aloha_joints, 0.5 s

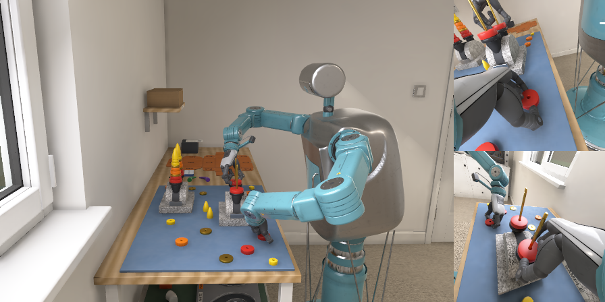R joints 108 45 -101 116 101 -39 22, 441 -43 127, -33 27 -91, 62 78 0, 31, tips 16 16 107, 16 79 109, 6 45 63. L joints 84 68 -97 119 112 -45 -28, 353 179 8, -40 -15 -91, -37 93 0, 25, tips 16 -19 106, 16 -74 108, 6 -44 73. Torso joints 205. Base. Camera 514 1286 573, -3 -97 -23, -100 2 1
[1.465, 1.184, -1.702, 2.079, 1.956, -0.793, -0.481, 0.26, 0.016, -0.019, 0.106, 0.016, -0.074, 0.108, 0.006, -0.044, 0.073, 1.881, 0.791, -1.761, 2.027, 1.763, -0.683, 0.378, 0.32, 0.016, 0.016, 0.107, 0.016, 0.079, 0.109, 0.006, 0.045, 0.063, 0.205, 0.000, 0.000, 0.000]

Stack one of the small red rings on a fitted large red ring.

[1.487, 1.197, -1.690, 2.104, 1.959, -0.814, -0.453, 0.09, 0.017, -0.025, 0.106, 0.017, -0.068, 0.106, 0.006, -0.044, 0.070, 1.876, 0.988, -1.696, 2.015, 1.992, -0.829, 0.059, 0.38, 0.016, 0.011, 0.113, 0.015, 0.083, 0.114, 0.006, 0.043, 0.073, 0.204, 0.000, 0.000, 0.000]
